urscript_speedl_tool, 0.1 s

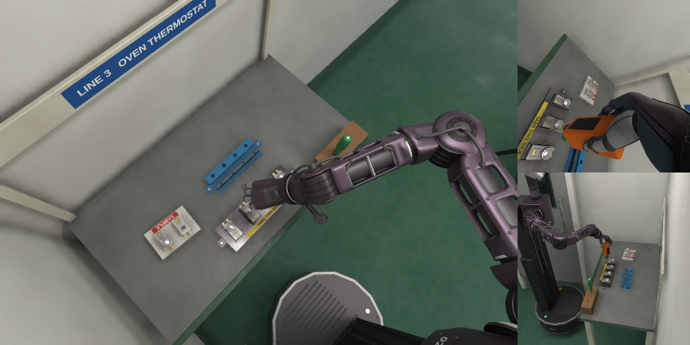R 60 760 195, -4 93 36, -94 8 -32, 36, tips 19 13 107, 20 62 106, 2 60 104, -11 58 104, -24 79 90. Base. Camera 1824, 6 95 32, 100 -6 0

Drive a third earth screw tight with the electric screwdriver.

speedl(in_tool([-0.058, -0.096, 0.032, 0.30, 0.09, 0.77]), a=5)
rq_move(190)
set_thumb([0.000, 0.000, 0.000])
set_index([0.000, 0.000, 0.000])
set_middle([0.000, 0.000, 0.000])
set_ring([0.000, 0.000, 0.000])
set_little([0.000, 0.000, 0.000])
set_base([0.000, 0.000, 0.00])
